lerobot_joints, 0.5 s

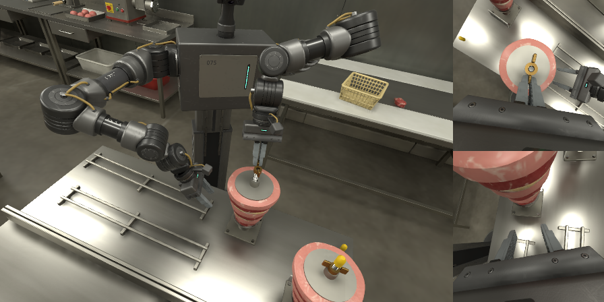R joints 91 41 -110 120 -37 -9 -92, 472 -110 149, 15 55 -82, 96 -27 0, 50. L joints 123 7 -106 114 -67 7 5, 487 30 320, 31 -7 -95, -22 -98 0, 5. Torso joints 855. Base. Camera 1002 -220 841, -72 21 -66, 20 98 9
{"right_j1.pos": 91.1, "right_j2.pos": 40.6, "right_j3.pos": -110.2, "right_j4.pos": 120.3, "right_j5.pos": -37.0, "right_j6.pos": -9.4, "right_j7.pos": -92.0, "right_grip.pos": 46, "left_j1.pos": 123.2, "left_j2.pos": 6.8, "left_j3.pos": -105.6, "left_j4.pos": 114.3, "left_j5.pos": -67.4, "left_j6.pos": 7.1, "left_j7.pos": 5.4, "left_grip.pos": 4, "t1.pos": 854.6, "forward.pos": 0.0, "left.pos": 0.0, "turn_left.pos": 0.0}

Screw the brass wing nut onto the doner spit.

{"right_j1.pos": 90.9, "right_j2.pos": 40.6, "right_j3.pos": -110.2, "right_j4.pos": 120.3, "right_j5.pos": -36.9, "right_j6.pos": -9.5, "right_j7.pos": -92.1, "right_grip.pos": 46, "left_j1.pos": 120.2, "left_j2.pos": 5.9, "left_j3.pos": -108.3, "left_j4.pos": 115.3, "left_j5.pos": -65.8, "left_j6.pos": 2.6, "left_j7.pos": 6.5, "left_grip.pos": 0, "t1.pos": 855.9, "forward.pos": 0.0, "left.pos": 0.0, "turn_left.pos": 0.0}
